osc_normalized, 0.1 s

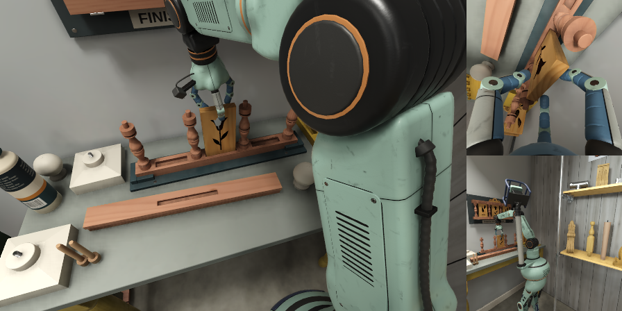R 533 86 191, 8 -17 -98, 100 0 8, 54, tips 0 -34 147, 31 18 147, -30 18 147. Base. Head -17 49. Camera 45 188 560, 63 -19 -75, -29 -96 0

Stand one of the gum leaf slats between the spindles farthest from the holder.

[0.007, -0.071, 0.079, -0.013, 0.005, 0.070, 0.29, 0.000, 0.000, 0.000, 0.000, 0.000, 0.000, 0.000, 0.000, 0.000, 0.000, 0.000, 0.000, 0.000, 0.000]
